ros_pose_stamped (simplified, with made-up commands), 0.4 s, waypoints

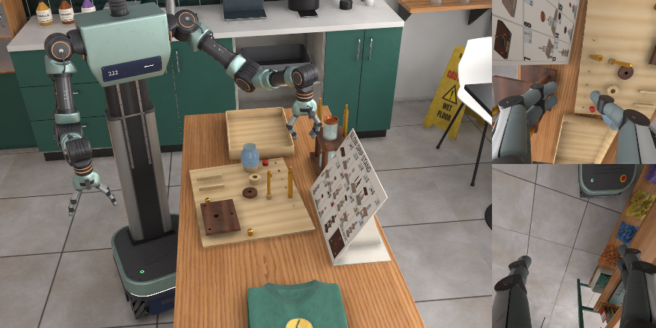R 458 -274 116, 0 0 -100, 0 100 0, 126, tips 0 -75 146, 12 74 147, -12 74 147. L 562 502 246, 1 0 -100, -19 -98 0, 49, tips 0 33 145, 12 -33 146, -12 -33 146. Base. Camera 2020 -338 1230, -77 32 -55, 41 91 -4
right_pose: {position: {x: 0.4575, y: -0.2742, z: 0.1163}, orientation: {x: 0.000, y: -1.000, z: 0.000, w: 0.001}}
right_gripper: {position: 0.1261}
right_thumb: {thumb_x: 0.0000, thumb_y: -0.0749, thumb_z: 0.1456}
right_index: {index_x: 0.0115, index_y: 0.0736, index_z: 0.1467}
right_middle: {middle_x: -0.0115, middle_y: 0.0736, middle_z: 0.1467}
left_pose: {position: {x: 0.5618, y: 0.5020, z: 0.2460}, orientation: {x: -0.996, y: 0.094, z: -0.006, w: 0.000}}
left_gripper: {position: 0.0486}
left_thumb: {thumb_x: 0.0000, thumb_y: 0.0331, thumb_z: 0.1451}
left_index: {index_x: 0.0115, index_y: -0.0325, index_z: 0.1461}
left_middle: {middle_x: -0.0115, middle_y: -0.0327, middle_z: 0.1460}
base: {forward: 0.0000, left: 0.0000, turn_left: 0.000}

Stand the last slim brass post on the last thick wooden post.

right_pose: {position: {x: 0.4575, y: -0.2745, z: 0.1162}, orientation: {x: 0.000, y: -1.000, z: 0.000, w: 0.001}}
left_pose: {position: {x: 0.5989, y: 0.4245, z: 0.1748}, orientation: {x: -0.996, y: 0.095, z: -0.002, w: -0.001}}
left_thumb: {thumb_x: 0.0000, thumb_y: 0.0330, thumb_z: 0.1450}
left_index: {index_x: 0.0115, index_y: -0.0329, index_z: 0.1460}
